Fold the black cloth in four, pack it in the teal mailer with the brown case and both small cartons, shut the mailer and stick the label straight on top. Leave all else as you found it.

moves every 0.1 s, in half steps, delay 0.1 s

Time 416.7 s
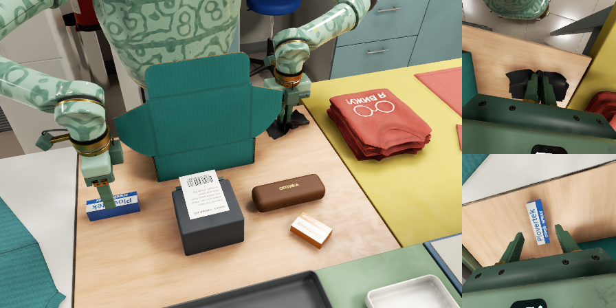C543 R435650381500600500475500597064e372583413 L532663456499600500596501527008e583600507

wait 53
L500508502500500498497
hold
hold
hold
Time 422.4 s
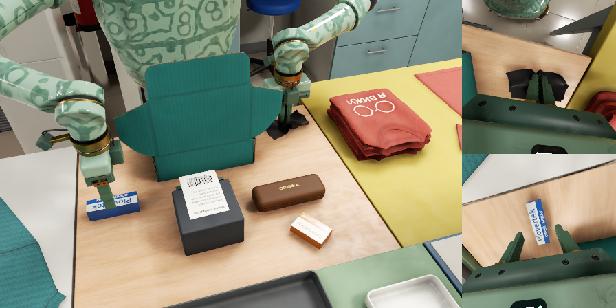C543 R435650381500600500475500597064e372583413 L532663456500600500596500527005e582600507

hold
L500490502
L500466502502500500490
L500432500
L498402500
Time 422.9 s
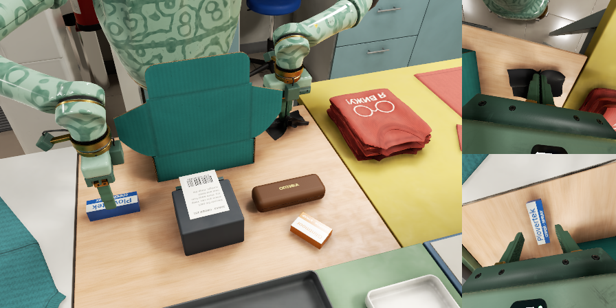C543 R435650381500600500475500597064e372583413 L532656456500600500596500527002e584595506

L496388500
L492388496500500500500
L472398486502500498500
L448414475502500496500
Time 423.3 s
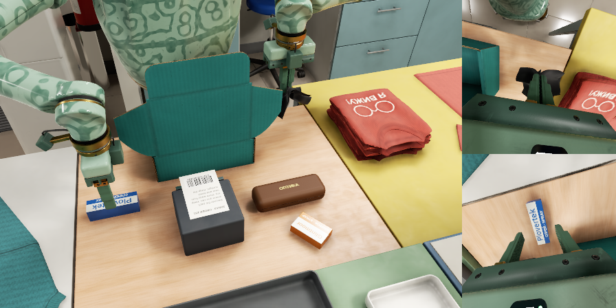C543 R435650381500600500475500597064e372583413 L529633455501600500596499527002e584580501

L423444463502500494500e451454411
Re500492498 L407474457502502494500e433472401
L401494453502502494500e419482401
L401500453500500494500e413486411
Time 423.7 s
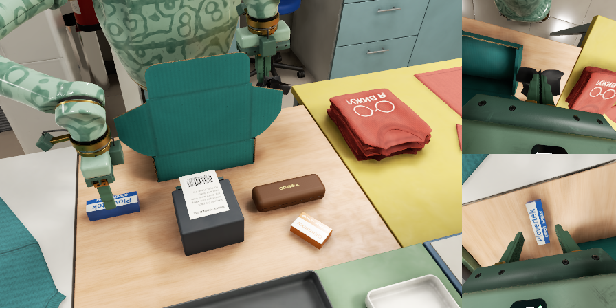C543 R435650381500600500475500597064e372582412 L511626446506600502596494526002e571572480

L399502456500500494500e407488421
L405500455500500494500e405490433
L425500465
L452502479498502498500
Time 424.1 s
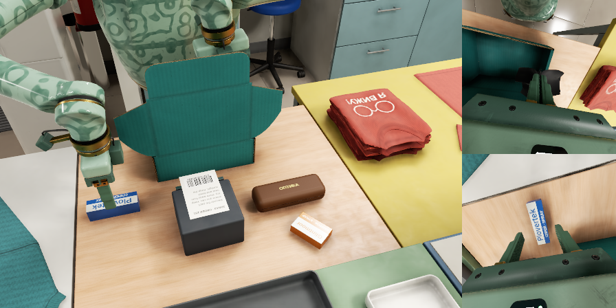C543 R435650381500600500475500597064e372582413 L491626437510599504596489527002e551569466

L478500490
hold
L500500500
hold
